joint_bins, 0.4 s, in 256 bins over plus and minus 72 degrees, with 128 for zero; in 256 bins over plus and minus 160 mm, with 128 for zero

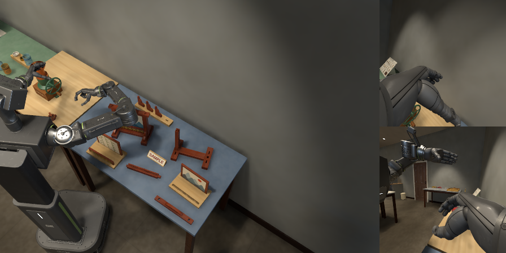R joints 110 66 -123 108 -7 58 125, 394 -151 1112, -52 56 -64, 44 82 37, 31, tips 13 18 104, 20 61 105, 5 61 105, -8 34 56, -18 32 50. L joints 137 35 -106 142 -137 77 -12, 440 2 1289, 56 -68 -47, -83 -50 -26, 81, tips 13 10 103, 18 -89 104, 3 -89 105, -11 -90 102, -24 -88 86. Torso joints 772. Base. Camera -744 -830 2523, 59 2 -81, 9 -100 4

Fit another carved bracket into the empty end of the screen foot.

126 128 130 127 131 121 126 100 128 128 128 128 128 128 128 128 128 128 128 128 128 128 128 128 128 128 128 128 128 128 255 128 128 128 128 128 128 128 128 128 128 128 128 128 128 128 128 128 128 128
